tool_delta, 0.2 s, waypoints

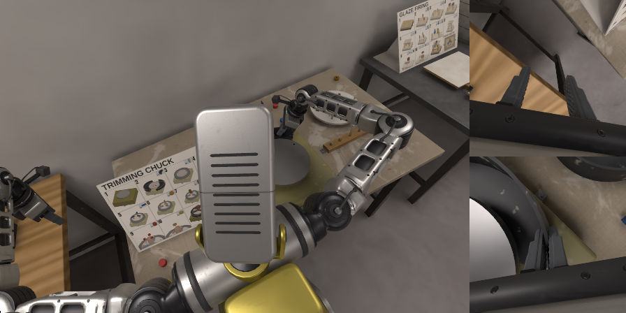R 97 771 678, -40 91 6, 15 0 99, 6. L -632 644 294, 0 100 0, 82 0 -57, 48. Base. Camera 895, -10 80 59, 99 12 0

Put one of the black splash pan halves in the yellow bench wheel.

R524496510509501483494 L500500500 B500500500
